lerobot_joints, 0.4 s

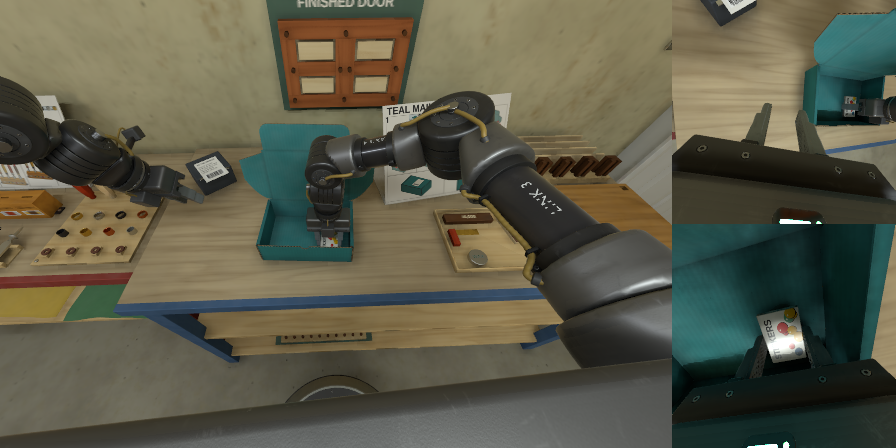R joints 90 -1 -116 76 -65 6 -4, 537 -26 20, 0 0 -100, -12 -99 0, 49. L joints 113 54 -113 117 -54 -3 -41, 553 287 210, 39 -28 -88, -27 -95 18, 35. Torso joints 749. Base. Camera 125 -7 618, 62 -6 -78, -9 -100 0
{"right_j1.pos": 90.0, "right_j2.pos": -1.3, "right_j3.pos": -115.9, "right_j4.pos": 76.2, "right_j5.pos": -64.6, "right_j6.pos": 6.0, "right_j7.pos": -4.5, "right_grip.pos": 45, "left_j1.pos": 112.5, "left_j2.pos": 54.1, "left_j3.pos": -113.2, "left_j4.pos": 116.7, "left_j5.pos": -54.2, "left_j6.pos": -3.2, "left_j7.pos": -41.1, "left_grip.pos": 32, "t1.pos": 748.8, "forward.pos": 0.0, "left.pos": 0.0, "turn_left.pos": 0.0}

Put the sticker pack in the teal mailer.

{"right_j1.pos": 90.5, "right_j2.pos": -1.6, "right_j3.pos": -117.5, "right_j4.pos": 76.4, "right_j5.pos": -63.2, "right_j6.pos": 6.7, "right_j7.pos": -3.8, "right_grip.pos": 58, "left_j1.pos": 112.5, "left_j2.pos": 54.1, "left_j3.pos": -113.2, "left_j4.pos": 116.7, "left_j5.pos": -54.1, "left_j6.pos": -3.2, "left_j7.pos": -41.2, "left_grip.pos": 32, "t1.pos": 748.8, "forward.pos": 0.0, "left.pos": 0.0, "turn_left.pos": 0.0}
